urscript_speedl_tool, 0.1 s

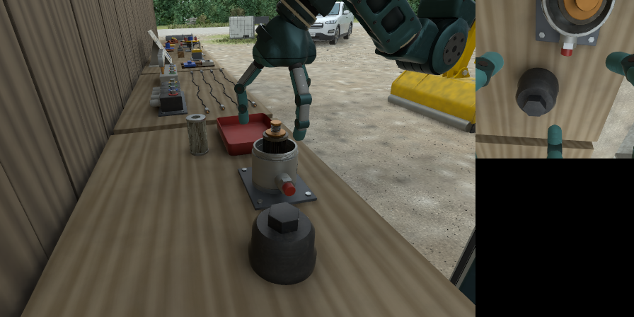R 71 165 462, -1 100 -1, 98 0 -22, 114, tips 0 -65 153, 56 33 152, -56 33 153. Base. Camera 364, -1 47 88, 100 3 0

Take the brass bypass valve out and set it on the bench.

speedl(in_tool([0.217, -0.054, -0.066, -0.01, 0.01, 0.64]), a=5)
rq_move(58)
set_thumb([0.000, 0.000, 0.000])
set_index([0.000, 0.000, 0.000])
set_middle([0.000, 0.000, 0.000])
set_base([0.000, 0.000, 0.00])
